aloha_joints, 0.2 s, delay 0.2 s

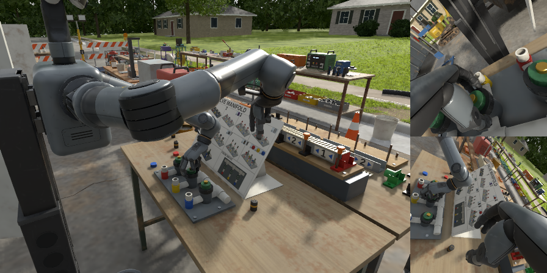R joints 26 97 -16 106 123 -67 -39, 520 -361 369, 0 0 -100, 54 84 0, 46, tips 17 16 124, 26 78 125, 6 78 125, -13 40 67. L joints 64 17 -72 71 102 -91 -106, 453 -43 86, 0 0 -100, 98 19 0, 56, tips 17 -13 124, 27 -84 125, 6 -86 125, -13 -42 56. Torso joints 768. Base. Camera -14 -903 665, 49 78 -39, 85 -53 0
[1.112, 0.300, -1.260, 1.248, 1.788, -1.586, -1.852, 0.58, 0.017, -0.013, 0.124, 0.027, -0.084, 0.125, 0.006, -0.086, 0.125, -0.013, -0.042, 0.056, 0.459, 1.696, -0.272, 1.850, 2.149, -1.176, -0.677, 0.47, 0.017, 0.016, 0.124, 0.026, 0.078, 0.125, 0.006, 0.078, 0.125, -0.013, 0.040, 0.067, 0.768, 0.000, 0.000, 0.000]

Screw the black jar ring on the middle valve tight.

[1.023, 0.462, -1.223, 1.456, 1.763, -1.337, -1.459, 0.76, 0.017, -0.004, 0.124, 0.028, -0.092, 0.125, 0.006, -0.094, 0.125, -0.013, -0.040, 0.064, 0.455, 1.699, -0.271, 1.854, 2.150, -1.171, -0.677, 0.47, 0.017, 0.016, 0.124, 0.027, 0.078, 0.125, 0.006, 0.078, 0.125, -0.013, 0.040, 0.066, 0.769, 0.000, 0.000, 0.000]
